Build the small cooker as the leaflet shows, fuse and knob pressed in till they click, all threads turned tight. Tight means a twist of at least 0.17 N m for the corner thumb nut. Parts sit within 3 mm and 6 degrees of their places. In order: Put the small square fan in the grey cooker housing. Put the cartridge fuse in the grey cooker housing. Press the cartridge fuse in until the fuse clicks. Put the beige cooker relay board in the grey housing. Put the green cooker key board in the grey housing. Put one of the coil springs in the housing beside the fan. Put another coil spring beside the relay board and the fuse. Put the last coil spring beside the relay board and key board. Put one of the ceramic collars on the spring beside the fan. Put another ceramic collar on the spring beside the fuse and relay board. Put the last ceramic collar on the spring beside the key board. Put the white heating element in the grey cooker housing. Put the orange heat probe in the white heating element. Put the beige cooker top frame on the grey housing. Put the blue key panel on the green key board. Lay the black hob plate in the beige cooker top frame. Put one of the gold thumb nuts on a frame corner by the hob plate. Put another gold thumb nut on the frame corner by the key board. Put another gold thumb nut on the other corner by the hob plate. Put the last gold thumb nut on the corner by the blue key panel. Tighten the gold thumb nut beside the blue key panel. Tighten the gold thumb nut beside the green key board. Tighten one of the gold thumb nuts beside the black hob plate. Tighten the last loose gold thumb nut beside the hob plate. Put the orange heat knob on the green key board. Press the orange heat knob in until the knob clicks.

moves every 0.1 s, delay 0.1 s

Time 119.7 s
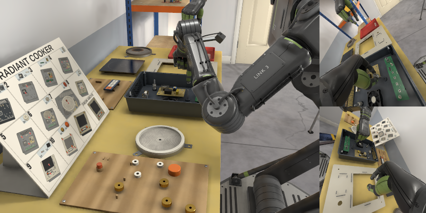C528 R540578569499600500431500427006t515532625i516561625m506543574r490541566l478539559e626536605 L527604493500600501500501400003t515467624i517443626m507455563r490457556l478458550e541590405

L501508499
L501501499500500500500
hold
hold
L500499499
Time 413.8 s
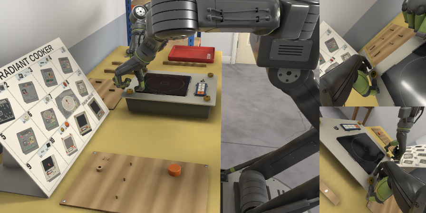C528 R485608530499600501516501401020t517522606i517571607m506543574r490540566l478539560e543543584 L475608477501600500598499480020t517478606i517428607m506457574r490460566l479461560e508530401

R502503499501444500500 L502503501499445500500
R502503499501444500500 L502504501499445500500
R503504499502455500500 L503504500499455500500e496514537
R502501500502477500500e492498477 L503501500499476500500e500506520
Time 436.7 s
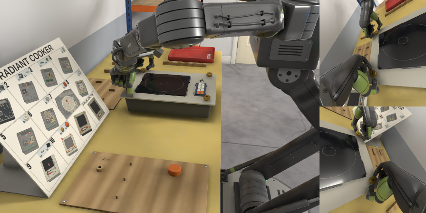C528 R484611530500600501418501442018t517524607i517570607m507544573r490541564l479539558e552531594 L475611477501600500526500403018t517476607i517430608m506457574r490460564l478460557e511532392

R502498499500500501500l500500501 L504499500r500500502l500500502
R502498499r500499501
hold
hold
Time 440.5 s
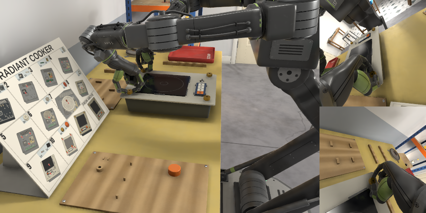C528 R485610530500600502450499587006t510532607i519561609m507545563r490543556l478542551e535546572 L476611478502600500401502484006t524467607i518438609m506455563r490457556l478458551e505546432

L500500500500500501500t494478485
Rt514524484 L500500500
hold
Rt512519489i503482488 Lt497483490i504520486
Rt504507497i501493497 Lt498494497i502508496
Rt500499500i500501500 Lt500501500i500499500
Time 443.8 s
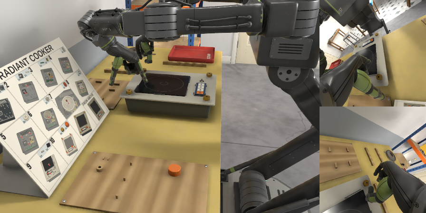C528 R485600530500600502452499588022t517521607i517572607m507543574r490541566l479539560e534538572 L475599478501600500401501484071t515512623i515394624m506456574r490460566l478461560e504539429

R505485507500493500500 L504490493t500483501
R508485511500488500500 L508493486500498500500t500485501i500513501
R510489515500484500500 L511500480500497500500t500488500i500513500
R511492516499482500500 L512504474500497500500t500487500i500514500
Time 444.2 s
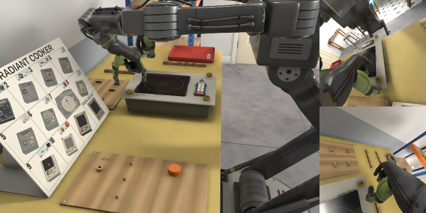C528 R488595533500600502441499581022t517521607i517572607m507543574r490541566l479539560e537536577 L477597474501600500402501482048t515495624i515408625m506456574r490460566l478461560e504537424

R511492517499482500500 L513506471500496499500t500493500i500512500
R511491517500482500500 L514506469500496499500t500496500i500505500e508500463
R511491517500481500500e527491527 L515506469500496500500t500498500i500504500e509500464
R512492517500481500500e529491526 L515505469500496500500e511500465
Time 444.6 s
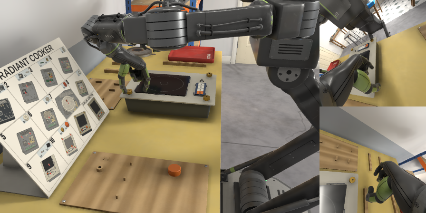C528 R492592541500600501421499562022t517521607i517572607m507543574r490541566l479539560e547533590 L482600461501600500403501477032t515486624i515421625m506456574r490460566l478461560e506538408

R512491517500482500500 L515505469500496499500t500497500e511501469
R512492517500482500500 L515506468500496499500t500496500i500505500r500500499l501500499e513501469
R511491517500481500500 L515507468500496500500t500499500i500501500r501500500
R512491517500481500500 L514507469500496500500t500493499i500508499m500500499r500500499
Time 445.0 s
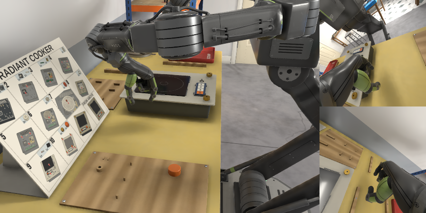C528 R497589548500600502407499537022t517521607i517572607m507543574r490541566l479539560e561530600 L488603447501600500404501471027t515482624i515425625m506456574r490460566l479461560e511538393

R512491517499482500500 L514506469500496500500t500501500i500498500m500500501r500500501
R513492516499482500500 L515505469500496500500
R513492516500481500500 L515506468500496499500m500500501
R514491516500481500500 L514506468500497499500
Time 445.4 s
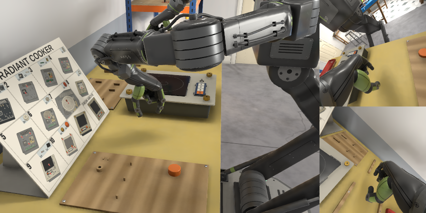C528 R502585555500600501401500510022t517521607i517572607m507543574r490541566l479539560e576530608 L494606434501600501406501466027t515482624i515425625m506457575r490460566l479461559e519539380

R514491516500482500500 L514506469500497500500e519498478
R515491516500482500500 L515506469500496500500
R516492516500481500500 L515505469500496500500
R516491516500481500500 L514506469500496500500
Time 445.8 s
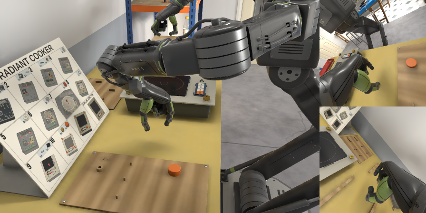C528 R508582562500600501401500483022t517521607i517572607m507543574r490541566l479539560e591531612 L500609420501600501408502460028t515483624i515424625m506457575r490460567l479461559e528539370

R516491515500481500500 L514506469499496500500
R518492514500481500500 L514506469499496499500
R518492514500481500500 L514506469500496500500
R519491514500481500500 L514505471500496500500
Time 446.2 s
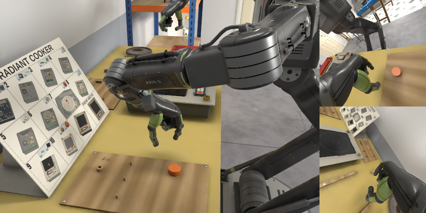C528 R516579568499600501410500456022t517521607i517572607m507543574r490541566l479539560e603532613 L506612407502600500411502455028t515483624i515424625m506457575r490460567l479461559e537539362

R519492514500482500500 L513505473500497500500
R518493513500483500500 L511506477500498500500
R515494512500484500500 L508507482500498500500
R511500509500488500500 L505508489
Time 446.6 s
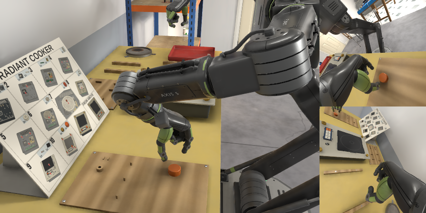C528 R523576574499600500424500435022t517521607i517572607m507543574r490541566l479539560e611534613 L511614396501600501413502451028t515483624i515424625m506457575r490460567l479461559e546539356

R507507506500492500500 L502508495499499500500
R504506503 L501505498
hold
hold
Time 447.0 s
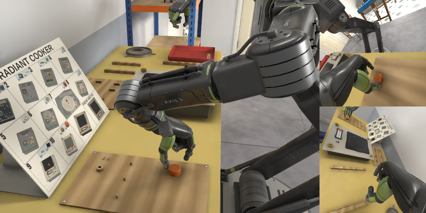C528 R526577576499600500431499427022t517521607i517572607m507543574r490541566l479539560e613534613 L512617393501600500413501450028t515483624i515424625m506457575r490460567l479461559e548540355

hold
hold
R500500500 L500499501
L499500501
R500500500 L499500501
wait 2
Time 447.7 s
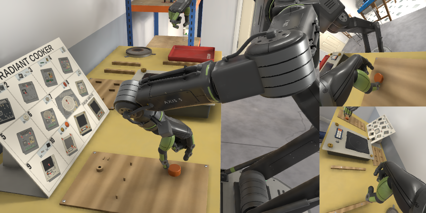C528 R526578576499600500431500427022t517521607i517572607m507543574r490541566l479539560e613534613 L511617394501600500413501450028t515483625i515424625m506457575r490460567l479461559e547540356

L498504499
L496509497
L497511498
L500510499501500501500
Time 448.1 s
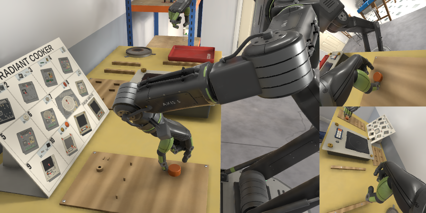C528 R526578576499600500431500427022t517521607i517572607m507543574r490541566l479539560e613534613 L510619393502600500413501450028t515483624i515424625m506457575r490460567l479461559e546540356

hold
L501501500
hold
hold
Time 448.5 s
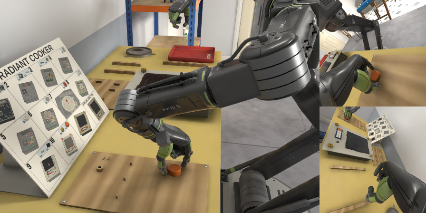C528 R526578576499600500431500427022t517521607i517572607m507543574r490541566l479539560e613534613 L510622393501600501413501450028t515483624i515424625m506457575r490460567l479461559e546541357

Lt500494500i500504500
hold
Lt500494500i500504500
Lt500495500i500504500
Lt500496500i500504500
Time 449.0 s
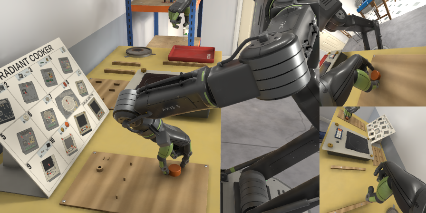C528 R526578576499600500431500427022t517521607i517572607m507543574r490541566l479539560e613534613 L510622393501600501413501450020t515477625i516428625m506457575r490460567l479461559e546541357

Lt500496500i500504500
Lt500495500i500504500
Lt500498500i500501500r500500499
Lt500494499i500506499m500500498r500500498l500499499
Lt500490497i501510497m500500497r500500497l500500498
L500498500i501511497m500500497r500500497l501500497
L501488501t501488497i502512497m500500497r500500497l501500497
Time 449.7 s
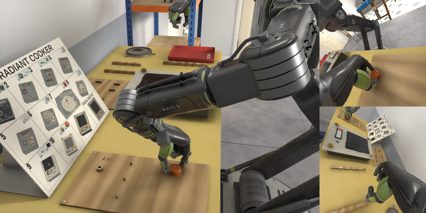C528 R526578576499600500431500427022t517521607i517572607m507543574r490541566l479539560e613534613 L510622393501600501413501450014t515473625i515431625m507456573r490460565l479461558e546541357

L502479506500502500500m500500497r500500497e502492498
L506479521500507500500i501511498m500500497r500500497l500500498
L510483537500512500500m500500497r500500497l500500498
R500500501 L513486546500514500500
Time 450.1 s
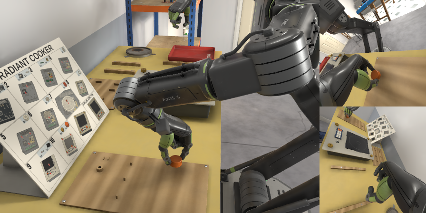C528 R526577576499600500431500427022t517521607i517572607m507543574r490541566l479539560e613534613 L511616397501600501411501454014t515473624i516432625m507456569r490460561l479461555e546539356

L513486549500515500500m500500497r500499497l500499498
L513487550500516499500e471499519
L514487550500516499500i502512497m500500497l500499498e468499523
L514487549500516500500m500500497r500499498l500499499e466498528
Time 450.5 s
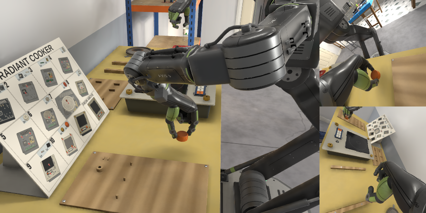C528 R526578576499600500431500427022t517521607i517572607m507543574r490541566l479539560e613534613 L517610418501600500403501475014t515473624i515432625m507456566r490459558l479460553e537539362

L514488548501516500500e466499532
L514487549501516500500e466499536
L514487549501516500500m500499499r499499499l500499499e466500542
L514487549501516500500e468498545
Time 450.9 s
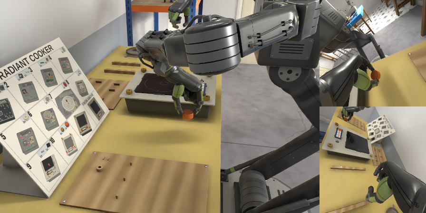C528 R526578576499600500431500427022t517521607i517572607m507543574r490541566l479539560e613534613 L523605439501600500400501499014t515473624i516432625m507456563r490459556l478459551e522538376

L514487549500516500500e470498550
R501499499501500500500 L514487549500516500500e473497555
L514488548501516500500e478496557
L513487548501515500500e483494559
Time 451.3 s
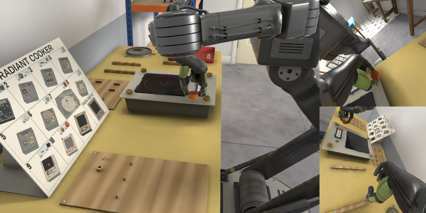C528 R526578576499600501431500427022t517521607i517572607m507543574r490541566l479539560e613534613 L529600461501600500403501524014t515473624i516432625m507455562r490458556l478458551e509537398

L514487549501515500500
L514487548501516501500
L514488548501516501500
L513490547501516500500e504495561
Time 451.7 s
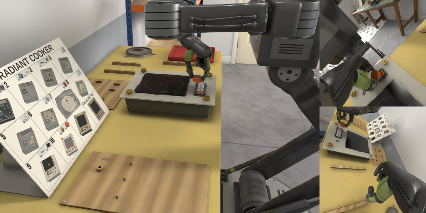C528 R526578576499600501431500427022t517521607i517572607m507543574r490541566l479539560e612534613 L535594482501600500411501546014t515473624i516432625m507455562r490458556l478458551e504536424

L513495544500515500500e508497558
L511506536500512500500e510508546
L508518525501509500500e510524533
R500498498 L504523513e507523519
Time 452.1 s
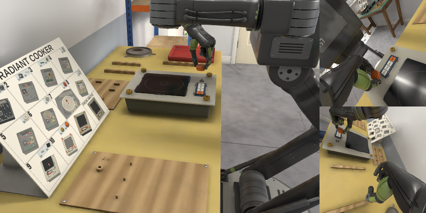C528 R526578577499600501431500427022t517521607i517572607m507543574r490541566l479539560e612534613 L540593501501600500423501564014t515473624i516432625m507455562r490458556l478458551e507536448

L502521504501502501500e504516508
L501513499
hold
hold
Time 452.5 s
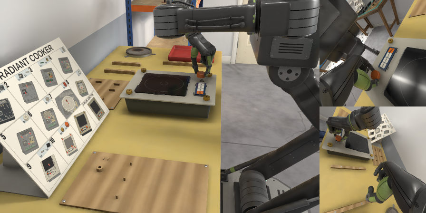C528 R525578576499600501431500427022t517521607i517572607m507543574r490541566l479539560e612534613 L541602505501600501426500567014t515473624i516432625m507455562r490458556l478458551e509544453

hold
L500499499
hold
L503502499499500498500
L505506499498500497500e503513503
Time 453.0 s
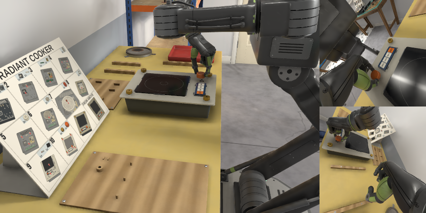C528 R525578576499600501431500427022t517521607i517572607m507543574r490541566l479539560e612534613 L541602505501600501426500567014t515473624i516432625m507455562r490458556l478458551e509544453

L504509499498500498500e504517504
L502509499e503514501
L501505499e502508501
hold
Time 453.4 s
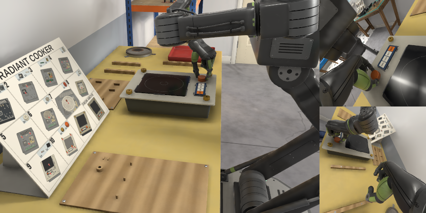C528 R525578576499600501431500427022t517521607i517572607m507543574r490541566l479539560e612534613 L543606505504600499426504567014t515473624i516432625m507455562r490458556l478458551e510549454

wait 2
Lt501494499i500506499
Lt500501500i500501500
Lt500502500i500498500
Lt500504500i501496500
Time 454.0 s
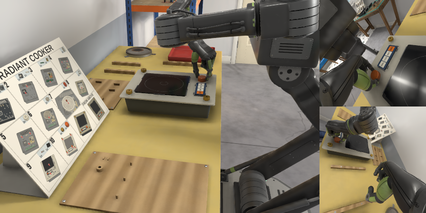C528 R525578576499600501431500427022t517521607i517572607m507543574r490541566l479539560e612534613 L543606505504600499426504567015t515473625i515431626m507455562r490458556l478458551e510550453

Lt500507500i500494500m500501503r500501502l500501501
Lm500501507r500502506l501503503
Lt500504500i499499500m500501509r500501505l501502505
Lt500501500
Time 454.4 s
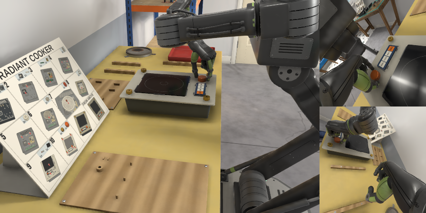C528 R525578576499600501431500427022t517521607i517572607m507543574r490541566l479539560e612534613 L542606505504600499426504567024t515480625i515426626m507456565r490459558l478460552e510550453

Lm500500505r500500502l500500502
Lr500500502l500500503
L501495498500500501500r500500502
L501487497501500502500r500500502l500500503
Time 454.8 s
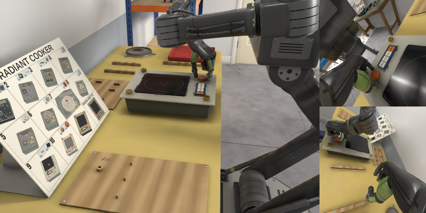C528 R525578576499600501431500427022t517521607i517572607m507543574r490541566l479539560e612534613 L543606505504600499426504567024t515481625i515426626m507457573r490460562l478461556e510550453

L501485497502500502500r500500502
L501491498r500500502
L501497499r500500502l501500501
hold
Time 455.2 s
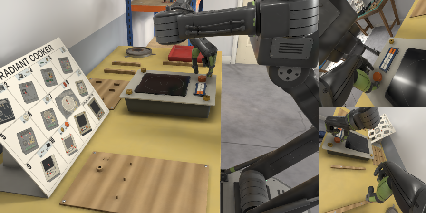C528 R525578576499600501431500427022t517521607i517572607m507543574r490541566l479539560e612534613 L543601504501600500426501567024t515481625i515426626m507457574r490459565l478461559e509547452

hold
Lm499500501
hold
L501499498
hold
L501500498
hold
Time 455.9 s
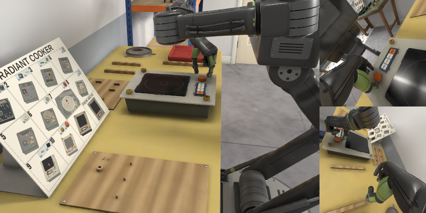C528 R525578576499600501431500427022t517521607i517572607m507543574r490541566l479539560e612534613 L543601504501600500426501567024t515481625i515426626m506457574r490460566l479461560e509548452

hold
Lt500494500i500506500
hold
Li500506500
Lt500495500i500506500
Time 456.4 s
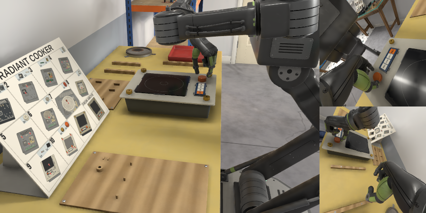C528 R525578576499600501431500427022t517521607i517572607m507543574r490541566l479539560e612534613 L543602504502600500426501567018t515477625i515430626m506457574r490460566l479461560e509548452

Lt500495500i500506500
Lt500495500i500506500
Lt500495500i501507500
Lt500495500i501507500
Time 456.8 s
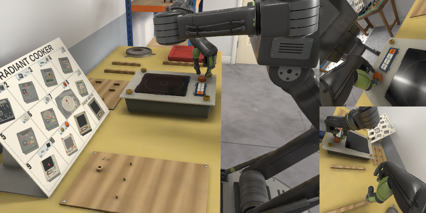C528 R525578576499600501431500427022t517521607i517572607m507543574r490541566l479539560e612534613 L543602504501600500426501567009t515471625i515437626m506457574r490460566l479461560e509548452

Lt500495500i501507500
Lt500495500i501507500
Lt500495500i501507500
Lt500495500i500505499
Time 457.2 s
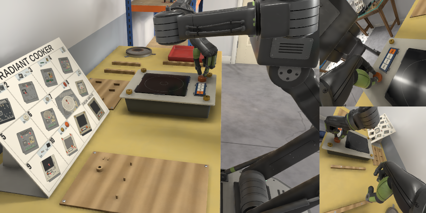C528 R525578576499600501431500427022t517521607i517572607m507543574r490541566l479539560e612534613 L543602504501600500426501567000t515465625i516444626m506457574r490460566l479461560e509548452

Lt500495500
L501503500t500494500
L500507500t501490496i502510496m500500499r500500499l500500499
L500509500t503476489i505525488m501500497r500500497l500500498
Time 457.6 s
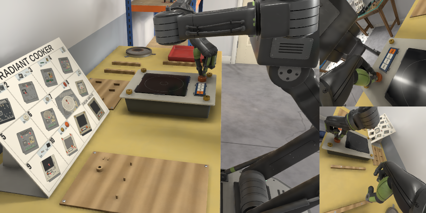C528 R525578576499600501431500427022t517521607i517572607m507543574r490541566l479539560e612534613 L543602504501600500426501567000t515461625i516448626m506457574r490460566l479461560e509548452

L501511499t505465480i508537478l500500497
L500515499t506461477i509539474m500500497r500500497l501500497
L500518499m500500497r500500497
L500518499m500500497l501499498
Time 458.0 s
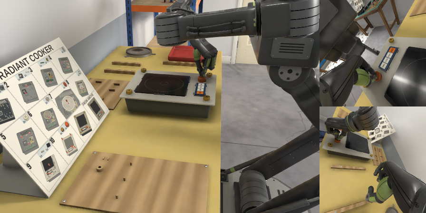C528 R526578576499600501431500427022t517521607i517572607m507543574r490541566l479539560e612534613 L543603504501600500426501567000t514458624i517450625m507457571r490460563l479461557e509549453

L500517499m500500497r500500497l500499498
L500508499m500500497l500500498
L500499499m500500497r500499497l500500498
L500490499500500500500m500500497r500499497l500499498e499493501
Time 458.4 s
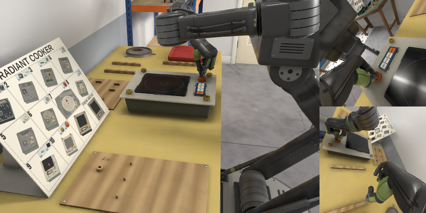C528 R526578576499600501431500427022t517521607i517572607m507543574r490541566l479539560e612534613 L543603504501600500426501567000t514458624i517451625m506457568r490460560l479460554e509549453

L500484498t508466480i508535477m500500497l500499498e498488500
L501487498t509467481i508535478m500499498r500499498
Lt509466481i508535477r500499499l500499499
L501498499t510466480i508536476m500499499r500498499
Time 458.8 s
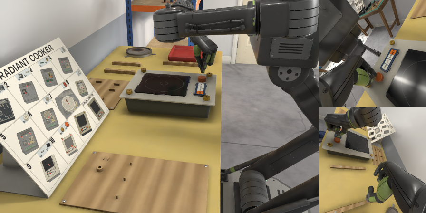C528 R525578576499600501431500427022t517521607i517572607m507543574r490541566l479539560e612534613 L543599504501600500426501567000t510456623i517451625m506456564r490459557l478459552e509546452

Lt510467481i508535477
hold
Lt509470483i507532480m500499498r499499499l500499499
Lt507477488i506525486m500499497r499499498l500499498
Lt506485493i505517492
Lt504492496i503510496m500499497r500499498l500499498
